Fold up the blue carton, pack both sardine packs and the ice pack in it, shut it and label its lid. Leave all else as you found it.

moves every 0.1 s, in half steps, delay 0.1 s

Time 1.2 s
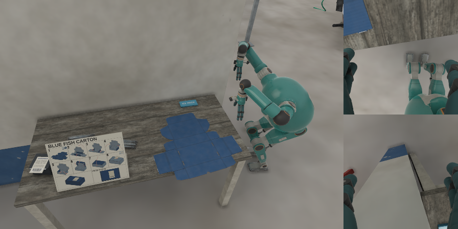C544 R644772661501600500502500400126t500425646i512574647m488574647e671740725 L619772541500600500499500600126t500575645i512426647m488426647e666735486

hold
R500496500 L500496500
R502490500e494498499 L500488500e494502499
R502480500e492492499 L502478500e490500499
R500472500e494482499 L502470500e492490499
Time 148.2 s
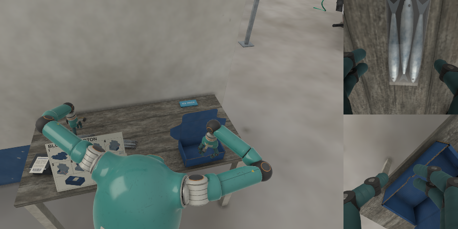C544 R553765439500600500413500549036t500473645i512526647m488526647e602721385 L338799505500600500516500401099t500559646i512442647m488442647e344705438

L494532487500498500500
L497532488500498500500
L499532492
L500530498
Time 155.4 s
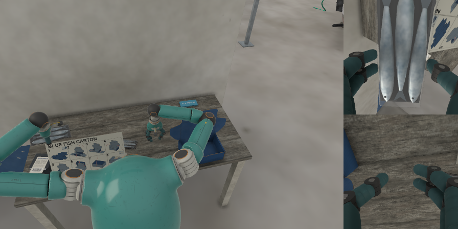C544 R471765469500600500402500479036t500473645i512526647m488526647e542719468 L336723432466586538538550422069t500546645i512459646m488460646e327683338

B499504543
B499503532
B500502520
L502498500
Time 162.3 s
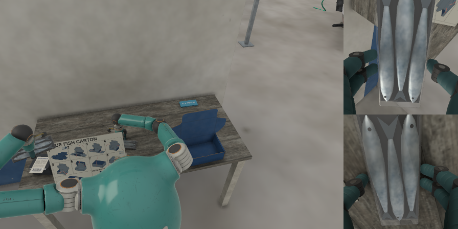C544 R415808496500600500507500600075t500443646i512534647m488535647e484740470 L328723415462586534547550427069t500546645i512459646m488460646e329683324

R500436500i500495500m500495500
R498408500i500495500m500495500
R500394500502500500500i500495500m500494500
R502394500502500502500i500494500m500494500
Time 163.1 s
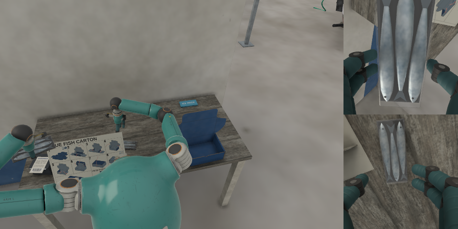C544 R420768496494599508509492599062t500443646i512523647m488522647e495722477 L328723415462586534547550427069t500546645i512459646m488460646e329683324

R548404496511504511500i500494500m500494500
R548406496513502511500i500494500m500494500
R548404496513502509500i500494500m500494500
R548406496513502509500i500494500m500494500e554448500
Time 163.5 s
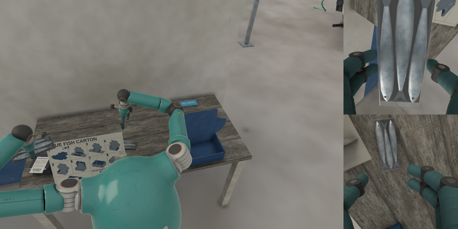C544 R431744495486597520512482598055t500443646i512515647m488515647e508713479 L328723415462586534547550427069t500546645i512459646m488460646e329683324

R548404496513504511500i500494500m500494500e560430493
R549408492511504511500i500494500m500494500e561434489
R553420474513502511500i500494500m500494500
R559442453513502511500i500494500m500494500
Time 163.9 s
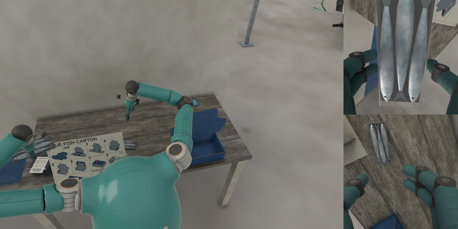C544 R442726491478593530516473595048t500443646i512508647m488508647e522701477 L328723415462586534547549427069t500546645i512459646m488460646e329683324

R558464431513504511500t500509500i500498499m500498499
R558488415513504511500t500514500i500496498m500495498
R556500409513502509500t500510500i500498500m500498500
R552502415511502509500t500506500
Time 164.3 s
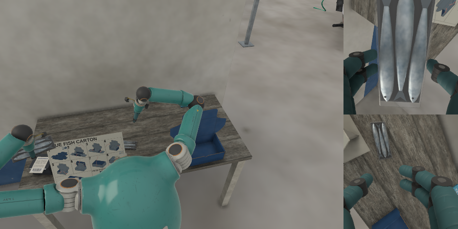C544 R455723473472587541521464591033t500454646i512505646m488504646e536697472 L328723415462586534547550427069t500546645i512459646m488460646e329683324

R532502448t500505500
Rt500505500
Rt500505500
Rt500505500
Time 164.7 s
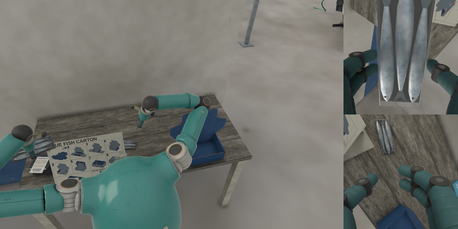C544 R458723468471586542522463590028t500459646i512504647m488504647e540696471 L328723415462586534547550427069t500546645i512459646m488460646e329683324

R500500500500500500500t500505500
Rt500505500
Rt500505500
Rt500505500
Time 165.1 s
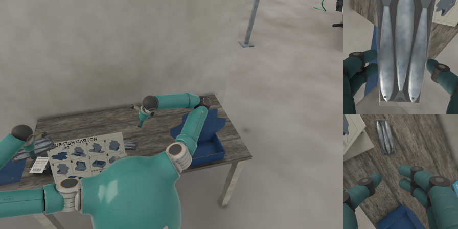C544 R458723468471586542522463590022t500465646i512504647m488504647e540696471 L328723415462586534547550427069t500546645i512459646m488460646e329683324

Rt500505500
Rt500505500
Rt500506500
Rt500506500
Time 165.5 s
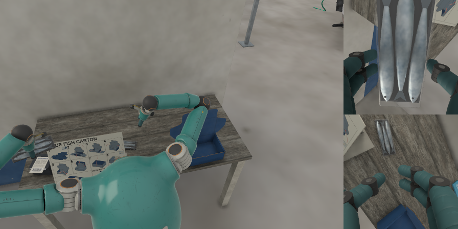C544 R458723468471586542522463590017t500470646i512504647m488504647e540696471 L328723415462586534547550427069t500546645i512459646m488460646e329683324

Rt500506500
Rt500506500
Rt500506500
Rt500506500
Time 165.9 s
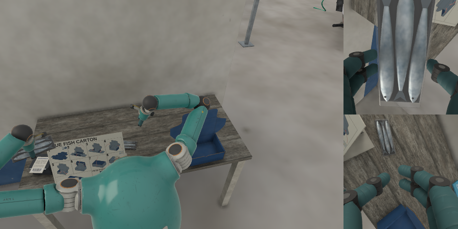C544 R458723468471586542522463590010t500477646i512504647m488504647e540696471 L328723415462586534547550427069t500546645i512459646m488460646e329683324

Rt500506500
Rt500506500
R490500517498500498500t500499500i500514500m500514500
R466500554491498493500t500489500i500522500m500521500
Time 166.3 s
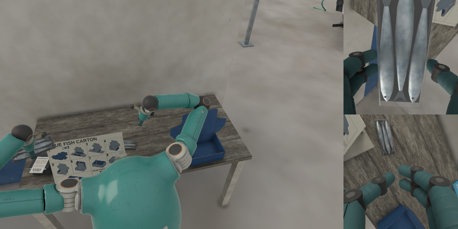C544 R456723471472587541521464591010t500482646i512509647m488509647e539697471 L328723415462586534547550427069t500546645i512459646m488460646e329683324

R448500585487496489500t500480500i500528500m500528500
R441502596487496489500t500475500i500529500m500529500
R442512587487496489500t500473500i500529500m500528500
R441538567486496487500t500475499i500527499m500528499
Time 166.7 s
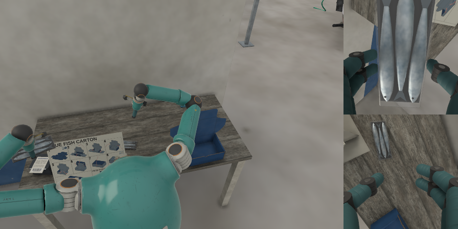C544 R445724488477592531516472595064t500458646i512539647m488538647e526700476 L328723415462586534547550427069t500546645i512459646m488460646e329683324

R443564545486496487500m500519499
R448584520487496489500
R452594506487496489500e451538508
R454598499489498489500t500499500e450538504
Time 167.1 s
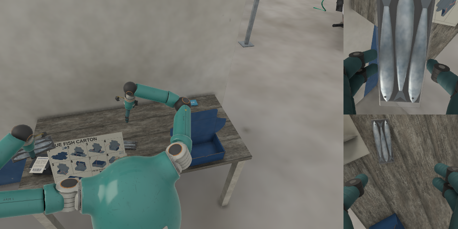C544 R433744494487597518511483598098t500442645i512557646m488557647e513707479 L328723415462586534547550427069t500546645i512459646m488460646e329683324

R454598499489498491500e448542502
R454600499487496489500
R456600499487496489500
R456598499487496489500
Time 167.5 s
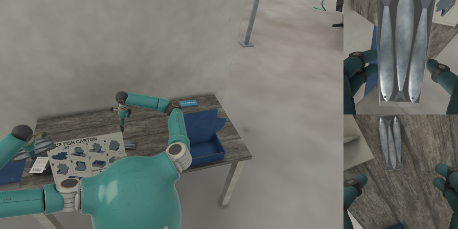C544 R424763494493599509508491599099t500441645i512557646m488557647e500717478 L328723415462586534547550427069t500546645i512459646m488460646e329683324

R458598499487496491500
R460598499489498493500
R470604500491498493500
R484604502
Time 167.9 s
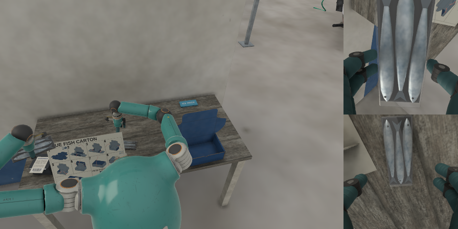C544 R415785494500600500505500600099t500441645i512557646m488557647e487727475 L328723415462586534547550427069t500546645i512459646m488460646e329683324

R496586500e489536489
R500542500
hold
R500500498500500500500
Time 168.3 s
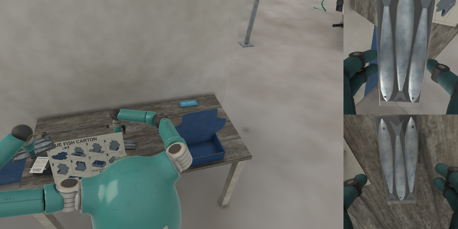C544 R415796494500600500505500600099t500441645i512557646m488557647e486732473 L328723415462586534547550427069t500546645i512459646m488460646e329683324

hold
R500512500
R498536498
R498550498
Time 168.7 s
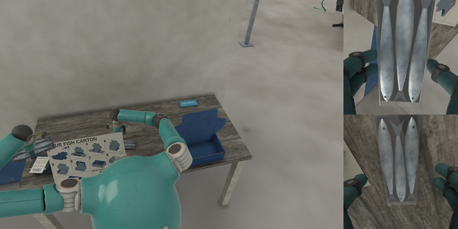C544 R414800493500600500505500600099t500441645i512557646m488557647e485734473 L328723415462586534547550427069t500546645i512459646m488460646e329683324

R500544500
R500532500
R500530500
R500524500
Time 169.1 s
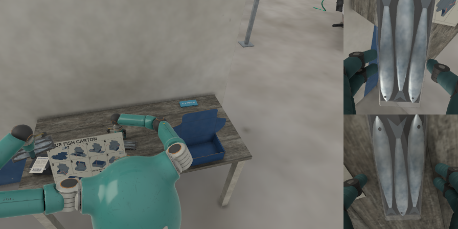C544 R414808493500600500505500600099t500441645i512557646m488557647e484738471 L328723415462586534547550427069t500546645i512459646m488460646e329683324

R500512500
R500504500
hold
Rm500501500
R504504500t500506500i500494500m500495500
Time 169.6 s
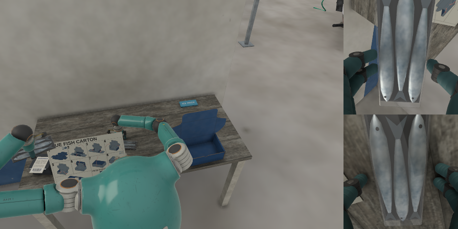C544 R414809493500600500505500600099t500441645i512557646m488557646e484739471 L328723415462586534547550427069t500546645i512459646m488460646e329683324

R512502499
R514502500m500494500
R510502501i500494500m500494500
Ri500494500m500494500
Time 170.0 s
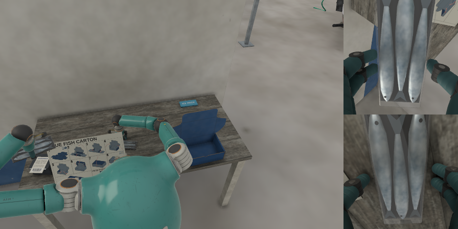C544 R416809493500600500505500600088t500446645i512551646m488551646e486739471 L328723415462586534547550427069t500546645i512459646m488460646e329683324

Rt500502500i500494500m500494500
Rt500503500i500494500m500494500
Rt500504501i500494501m500494501
Rt500505501i500494501m500494501
Rt500505500i500494500m500494500
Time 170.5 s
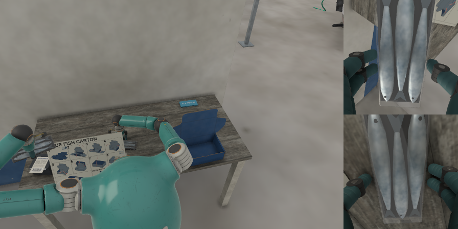C544 R416809493500600500505500600081t500448645i512546646m488546646e486739471 L328723415462586534547550427069t500546645i512459646m488460646e329683324

Ri500495500m500495500
Rt500504500i500495500m500495500
Rt500504500i500495500m500495500
Rt500504500i500495500m500495500
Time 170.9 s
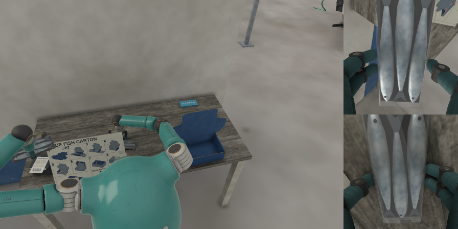C544 R416809493500600501505499600072t500453645i512542646m488542646e486739471 L328723415462586534547550427069t500546645i512459646m488460646e329683324

Rt500501500i500499500m500499500
Rt500504500i500497500m500497500
R502498498t500509500i500493500m500493500
R502486498t500512499i500491499m500491499
R500468500
R498448500t500512499i500490499m500490499
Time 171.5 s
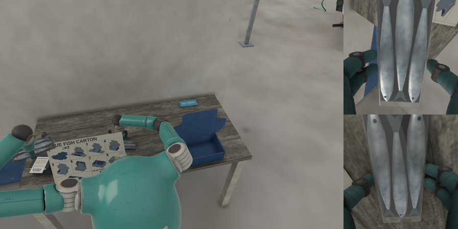C544 R416806493500600500505500600069t500454645i512541646m488541646e487738472 L328723415462586534547550427069t500546645i512459646m488460646e329683324

R500436500t500512499
R500434500
R500436500e503462512
R500436500
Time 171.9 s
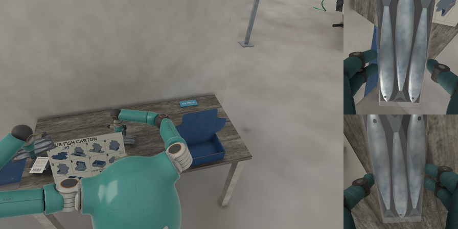C544 R416791493500600500505500600069t500454645i512541646m488541646e488731474 L328723415462586534547550427069t500546645i512459646m488460646e329683324

R500448500
R500472500
hold
hold
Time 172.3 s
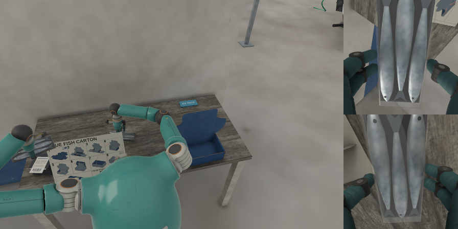C544 R416785493500600500505500600069t500454645i512541646m488541646e488727475 L328723415462586534547550427069t500546645i512459646m488460646e329683324

hold
R504458516504500504500
R507416529511502509500
R508396535516504512500
R512402533513504511500
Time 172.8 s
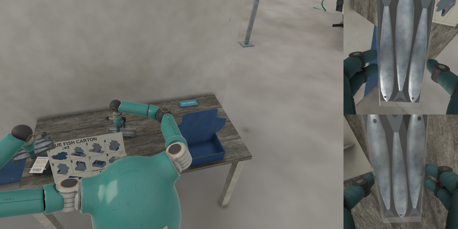C544 R417774498496600506506495600069t500454645i512541646m488541646e492721477 L328723415462586534547550427069t500546645i512459646m488460646e329683324

R517400524513502511500e533448508
R527404509515502510500e547450509
R544418481515504510500e567464506
R559434453513504511500e581476505
